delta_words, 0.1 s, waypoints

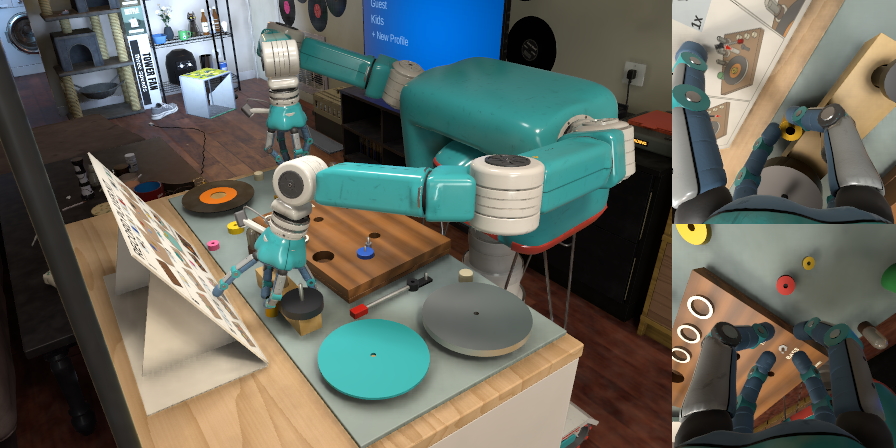R -124 451 1091, -1 100 0, 88 1 47, 28, tips 0 -21 123, 20 0 123, 0 21 123, -21 0 123. L -145 539 722, -35 93 -9, -26 0 97, 9, tips 0 11 121, 81 0 119, 0 -12 121, -86 0 116. Base. Camera 584, -3 49 87, 100 6 0

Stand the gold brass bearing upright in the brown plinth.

R up 1 tipright 1 open 1t500500500i500500500m500500500r500500500 L left 3 up 7 away 8 ccw 8 close 9t500494497i495500503m500511494r508500504 B500500500
